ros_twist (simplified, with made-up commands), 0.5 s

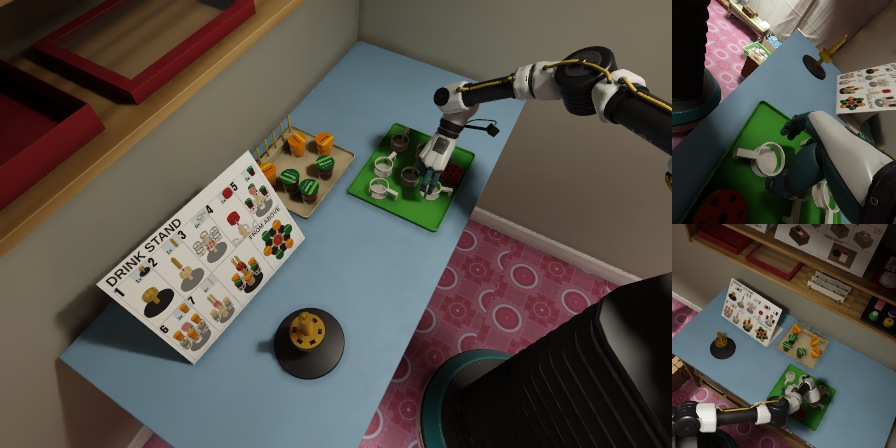R 152 -643 869, 0 0 -100, 73 68 0, 69, tips 15 5 124, 23 89 125, 6 89 125, -10 40 66, -21 39 59. Base. Camera 610 -32 1745, -14 -52 -84, -97 26 0

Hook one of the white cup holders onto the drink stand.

twist: {linear: {x: -0.001, y: 0.001, z: -0.044}, angular: {x: 0.00, y: 0.00, z: -0.01}}
gripper: {position: 0.051}
thumb: {thumb_x: 0.000, thumb_y: 0.013, thumb_z: 0.000}
index: {index_x: 0.000, index_y: -0.015, index_z: 0.000}
middle: {middle_x: 0.000, middle_y: -0.015, middle_z: 0.000}
ring: {ring_x: 0.000, ring_y: 0.000, ring_z: 0.000}
little: {little_x: 0.000, little_y: 0.000, little_z: 0.000}
cmd_vel: {linear: {x: 0.000, y: 0.000}, angular: {z: 0.000}}
